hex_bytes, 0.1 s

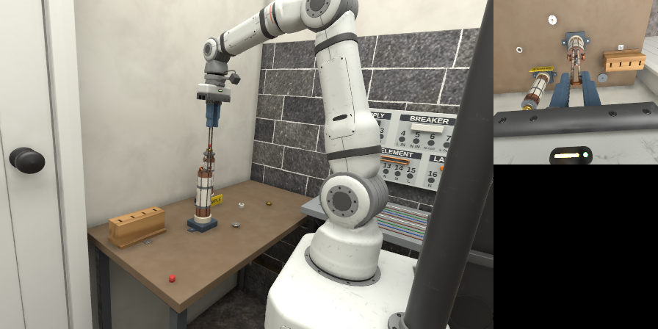R -108 73 872, -1 100 0, -59 0 -81, 17. Base. Camera 450, 2 23 97, 100 -9 0

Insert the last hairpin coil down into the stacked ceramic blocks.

8017FF862800800800E68800800800
